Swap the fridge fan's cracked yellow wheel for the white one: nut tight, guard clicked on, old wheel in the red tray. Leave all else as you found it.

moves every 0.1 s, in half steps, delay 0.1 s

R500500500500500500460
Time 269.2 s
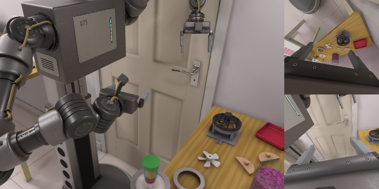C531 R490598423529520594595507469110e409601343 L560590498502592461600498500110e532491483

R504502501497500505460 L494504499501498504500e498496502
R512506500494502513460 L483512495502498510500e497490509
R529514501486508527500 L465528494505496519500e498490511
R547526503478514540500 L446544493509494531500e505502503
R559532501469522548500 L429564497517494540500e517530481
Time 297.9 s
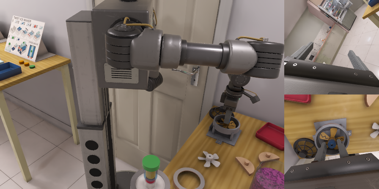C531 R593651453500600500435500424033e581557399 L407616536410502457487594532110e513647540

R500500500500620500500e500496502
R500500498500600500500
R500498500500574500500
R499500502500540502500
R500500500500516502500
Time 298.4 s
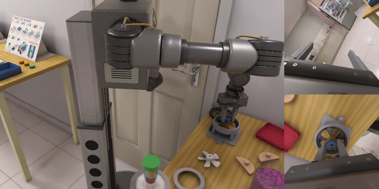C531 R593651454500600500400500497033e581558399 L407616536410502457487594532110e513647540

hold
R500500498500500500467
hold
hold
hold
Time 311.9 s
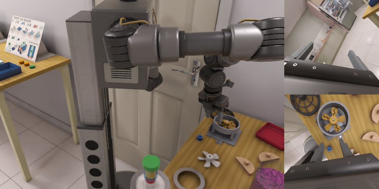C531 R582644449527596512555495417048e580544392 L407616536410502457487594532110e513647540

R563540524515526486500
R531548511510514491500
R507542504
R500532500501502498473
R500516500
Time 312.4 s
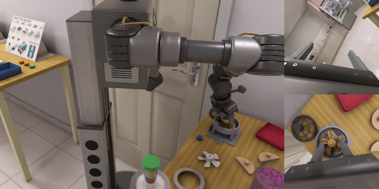C531 R593653453537592516540500409048e580555391 L407616536410502457487594532110e513647539

R500508500500500500500
hold
hold
hold
hold
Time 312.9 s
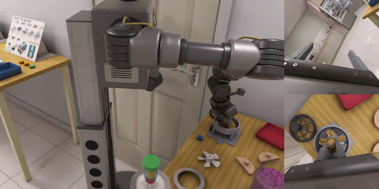C531 R593654453537591516540500408024e580556391 L407616536410502457487594532110e513647539

hold
R500488500
R500474500
R500458500
R500452500500500500504
R516452498500502500500
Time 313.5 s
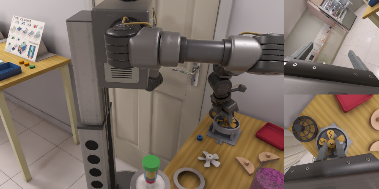C531 R593648453537591516540500408025e580550391 L407616536410502457487594532110e513647539

R536458496500504500500e497458497
R570464492500508500500
R598470489500510500500
R620482484500510500500
R627498482500510500500
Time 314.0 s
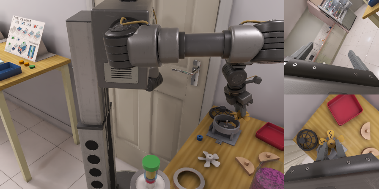C531 R611639451538592514535500406024e579544389 L407616536410502457487594532110e513647540

R625520481500512500500
R619536482500512498500e508536533
R607550483500510498500
R591554485500510498500
R563544489
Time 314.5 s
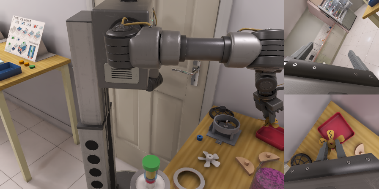C531 R639648447538592510526500403024e581553396 L407616536410502457487594532110e513647540

R539528493500504498500
R518514498
R506506499
hold
hold
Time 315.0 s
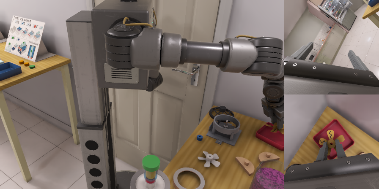C531 R645652446539592509524500403024e581557400 L407616536410502457487594532110e513647540

R500512500
R502528500
R502548500
R502556500
R500550500
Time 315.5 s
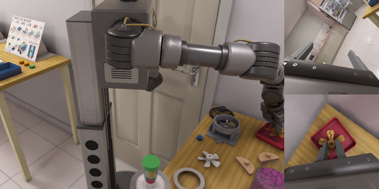C531 R645660446539592509524500403024e581564402 L407616536410502457487594532110e513647540

R500532500
R500514500
hold
hold
hold
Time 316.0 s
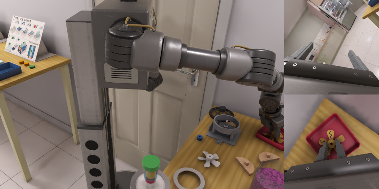C531 R645664446539592509524500403024e580567403 L407616536410502457487594532110e513647540

R500502500500500500524
hold
hold
hold
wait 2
R500488500
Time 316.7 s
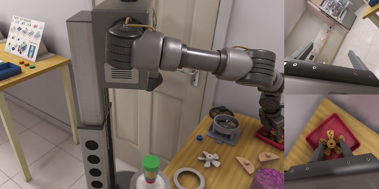C531 R645664446539592509524500403048e580567403 L407616536410502457487594532110e513647540

R498476499
R491464490500502500500
R478464476
R455462457500504502500
R431468442500504502500
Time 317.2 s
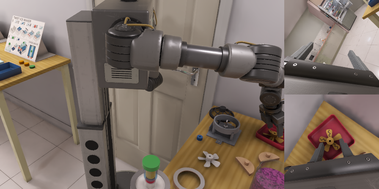C531 R641657442539592509523500403048e581560395 L407616536410502457487594531110e513647540

R412470430500506502500e483456403
R400478433500504502500e478458409
R391484437500504502500e475470411
R386488445500504502500e473478420
R383492449499504502500
